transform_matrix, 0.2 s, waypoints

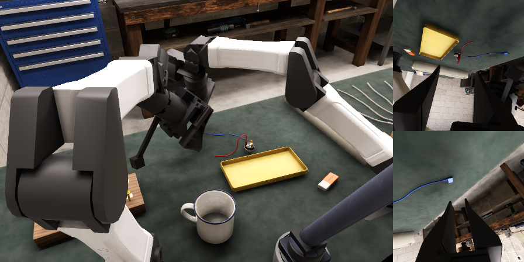R 489 29 864, 51 -25 -82, 65 74 17, 22. L 294 112 936, 16 -66 -73, 98 22 1, 59. Camera -207 270 1365, 75 -26 -61, -36 -93 -4
right matrix: -0.567 0.645 0.512 0.489 0.619 0.744 -0.252 0.029 -0.543 0.174 -0.821 0.864; gripper: 0.022
left matrix: -0.153 0.976 0.156 0.294 0.717 0.218 -0.662 0.112 -0.680 0.011 -0.733 0.936; gripper: 0.059

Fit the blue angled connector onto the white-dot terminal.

right matrix: -0.576 0.643 0.504 0.490 0.611 0.749 -0.258 0.027 -0.544 0.160 -0.824 0.846; gripper: 0.019
left matrix: -0.156 0.975 0.160 0.294 0.719 0.223 -0.658 0.113 -0.677 0.013 -0.736 0.936; gripper: 0.060
